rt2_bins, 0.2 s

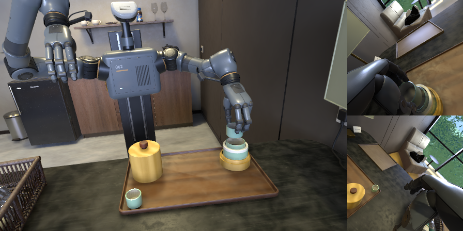R 570 -214 362, 0 0 -100, 100 0 0, 96, tips 17 -13 122, 29 106 123, 6 107 125, -18 107 121. L 690 252 150, 0 0 -100, -100 -1 0, 47, tips 17 -14 124, 26 -77 125, 6 -78 125, -13 -42 56. Camera 1234 -99 453, -89 24 -38, 29 95 -7

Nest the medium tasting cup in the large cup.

0 128 128 128 128 128 128 0 128 128 128 128 128 128 128 128 128 128 128 128 128 130 125 128 128 128 171 128 128 128 128 128 128 128 128 128 128 128 128
